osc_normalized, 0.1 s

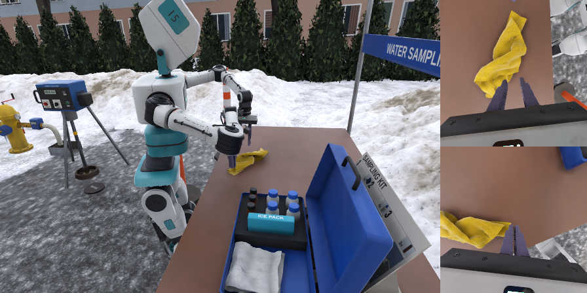R 342 -113 66, 0 0 -100, -78 -62 0, 4. L 438 81 89, 0 -1 -100, -95 32 0, 34. Base. Camera 219 -1204 667, 6 91 -42, 100 -8 -5

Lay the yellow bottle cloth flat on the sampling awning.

[0.001, 0.011, -0.012, 0.000, 0.000, 0.000, 0.89, -0.002, -0.012, -0.019, 0.000, 0.000, 0.000, 0.47, 0.000, 0.000, 0.000]
